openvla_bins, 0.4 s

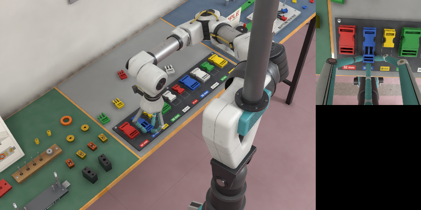R -25 91 1693, -3 61 79, 95 -23 21, 23, tips 0 -23 199, 20 13 200, -6 3 199. Camera 1362, -1 -65 -76

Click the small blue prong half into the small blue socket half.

122 124 132 128 128 128 11 128 128 128 128 128 128 128 128 128
